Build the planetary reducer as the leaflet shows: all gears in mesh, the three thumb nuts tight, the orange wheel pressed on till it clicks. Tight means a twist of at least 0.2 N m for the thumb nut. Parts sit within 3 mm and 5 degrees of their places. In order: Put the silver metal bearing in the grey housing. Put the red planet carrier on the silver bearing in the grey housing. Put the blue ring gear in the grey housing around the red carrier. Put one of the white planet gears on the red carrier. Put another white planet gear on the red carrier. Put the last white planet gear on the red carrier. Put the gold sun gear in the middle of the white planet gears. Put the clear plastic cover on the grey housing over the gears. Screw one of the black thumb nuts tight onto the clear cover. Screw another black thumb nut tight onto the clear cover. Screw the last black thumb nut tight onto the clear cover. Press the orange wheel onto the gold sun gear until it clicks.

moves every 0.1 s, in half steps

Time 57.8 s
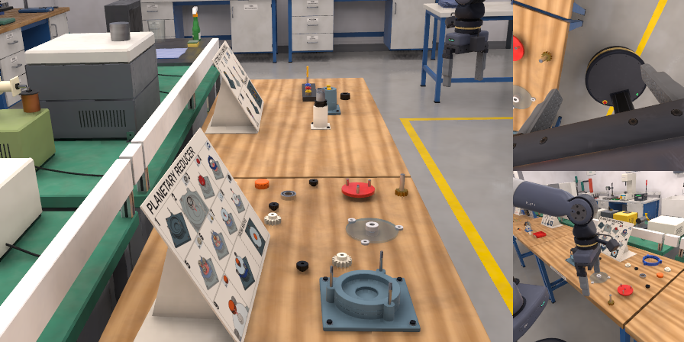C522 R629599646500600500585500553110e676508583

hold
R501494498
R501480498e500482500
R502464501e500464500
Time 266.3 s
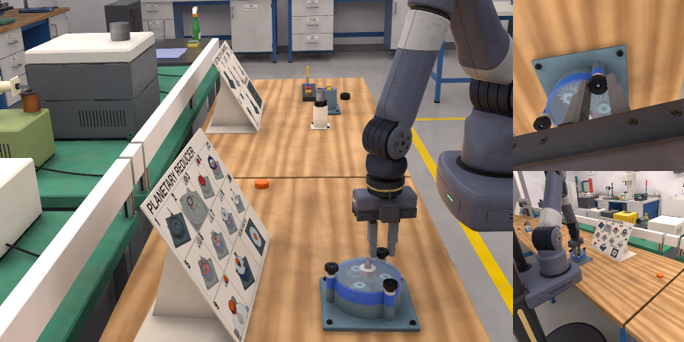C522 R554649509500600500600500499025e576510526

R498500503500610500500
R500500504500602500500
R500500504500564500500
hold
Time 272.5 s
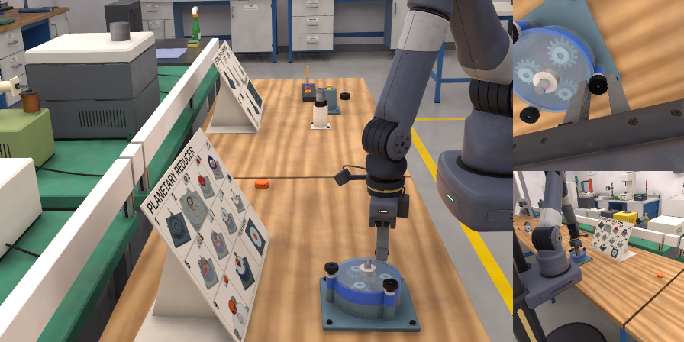C522 R554649510500600500531500595025e576511526

R496498502502608501500
R499498502500608500500
R500498500499608502500
R500498500500604500500
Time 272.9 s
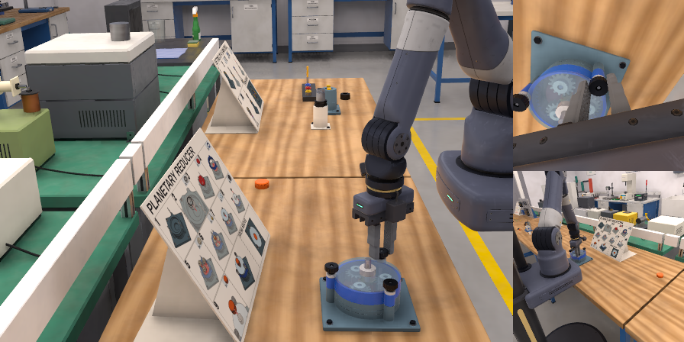C522 R554649510500600500590500544026e576511526

R500498500500584500500
R499498502499562502500
R499498502499538502500
R499498502500522500500
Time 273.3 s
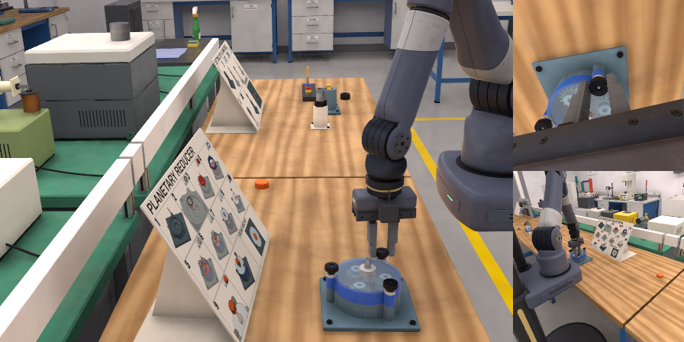C522 R554649510500600500600500508025e576511526

R498498499500512500500
hold
hold
R502500501500500500500
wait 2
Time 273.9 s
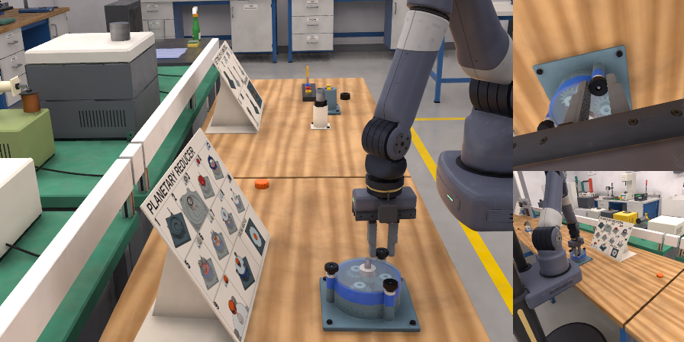C522 R554649510500600500600500504025e576511526

hold
R501500503500500500514
R501500503500500500509
hold
R502498501
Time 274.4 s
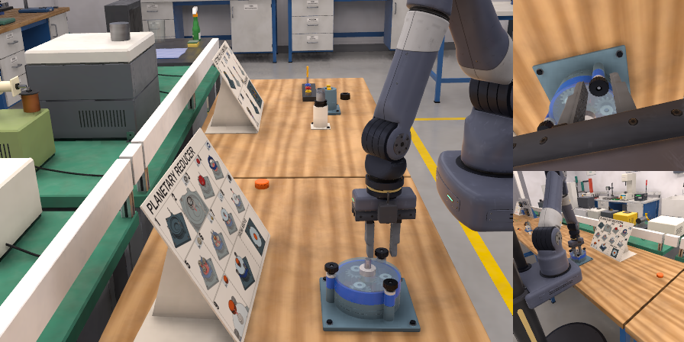C522 R554649510500600500600500504034e576511526

R502496501500500500522
R500476500499502502500
R498448503
R487442530
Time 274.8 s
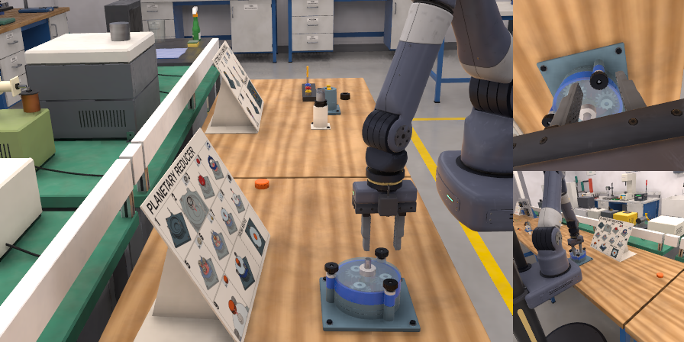C522 R554643510500600500600500503053e580507529

R473454565
R463474590
R459490599
R456498602
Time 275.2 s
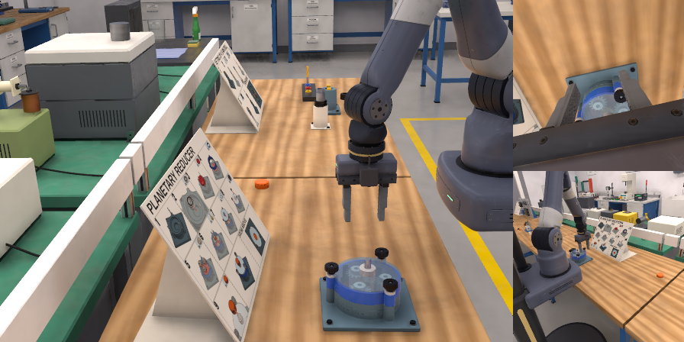C522 R546637527500600500600500503056e580502542

R455500603
R456500604
R456500604
R456500604
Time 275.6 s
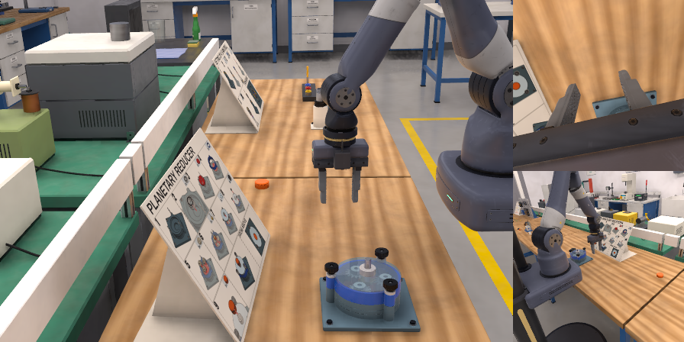C522 R537637549500600499600500503056e575503555

R456500604
R456500604
R456502604
R457502603
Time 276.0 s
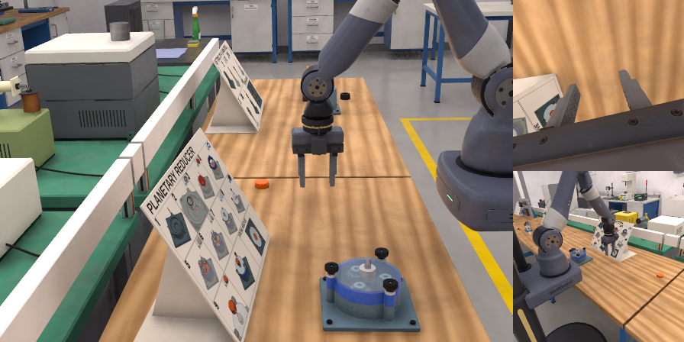C522 R527637572500600500600500503056e570506567

R457500603
R457500603
R457500603
R458500601
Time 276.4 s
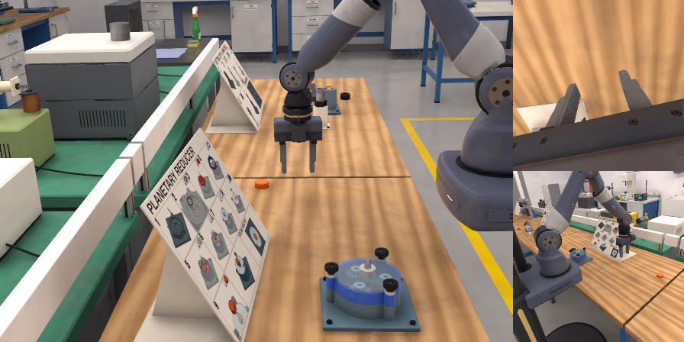C522 R517637594500600500600500503056e566512579

R458500601
R457498600
R457498600
R458500601
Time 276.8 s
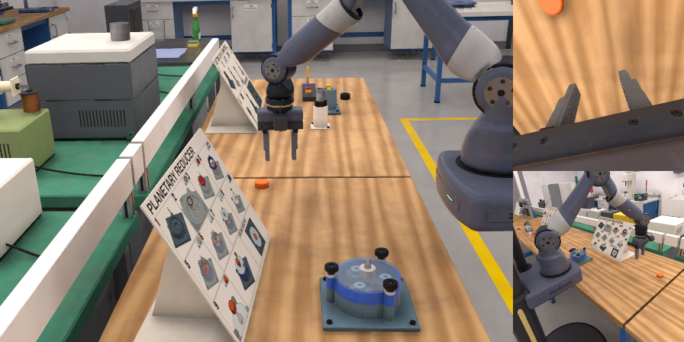C522 R507637617500600500600500503056e562520591

R458502601
R459516596
R463534590
R472556570
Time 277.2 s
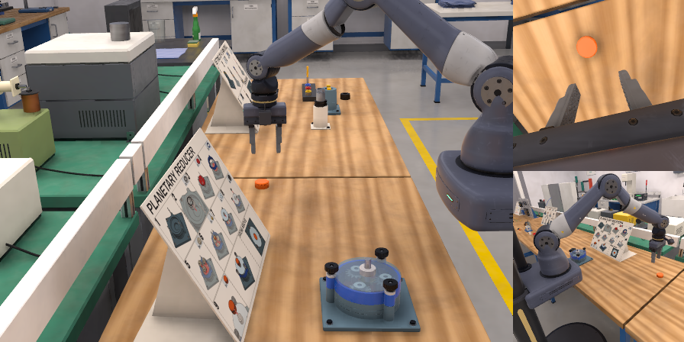C522 R498641638500600500600500503056e556534602

R482574545
R489568522
R497550510
R499526502
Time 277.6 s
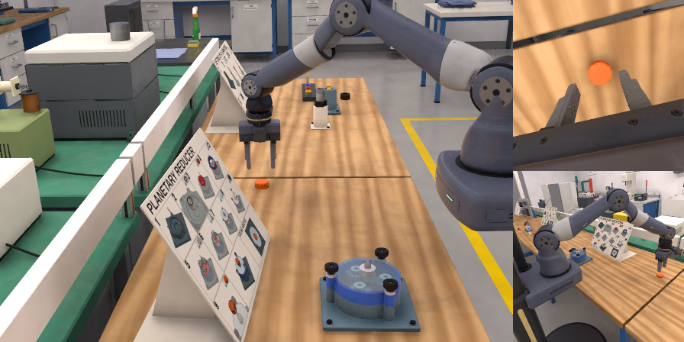C522 R495654645500600500600500503056e552547607

hold
hold
hold
hold
R503498499
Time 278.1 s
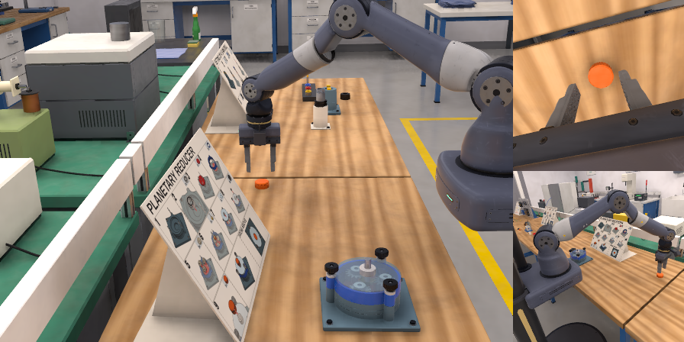C522 R495656645500600500600500503056e552548608

R504498498
hold
R504498498
hold
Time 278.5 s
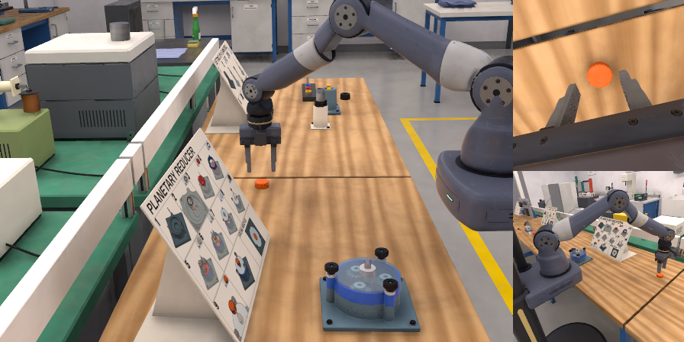C522 R495656644500600500600500503056e552547607

hold
R501522494
R502546489
R502550492
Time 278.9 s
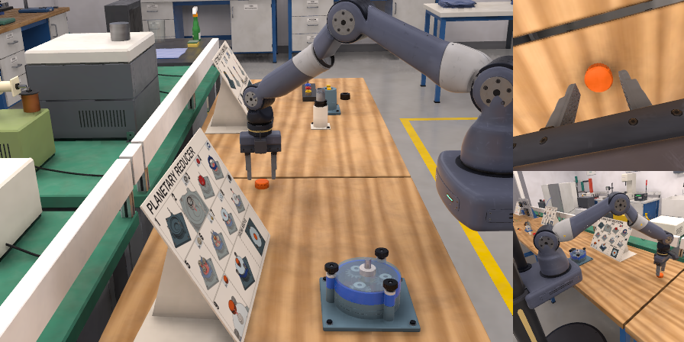C522 R495663643500600500600500503056e551550608

R504536498
R503518499499500502500
hold
hold
R503498499500500500472
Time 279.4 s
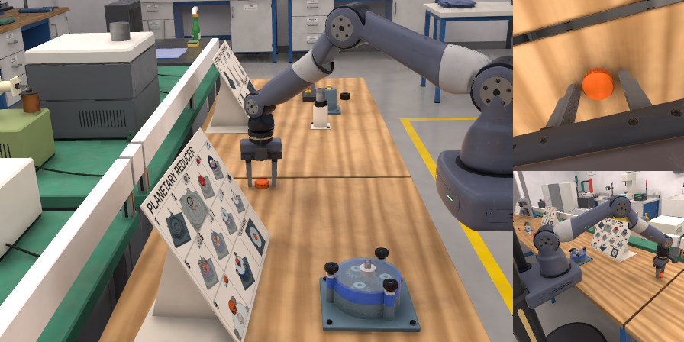C522 R495667643500600500600500503056e550554608

hold
hold
hold
hold
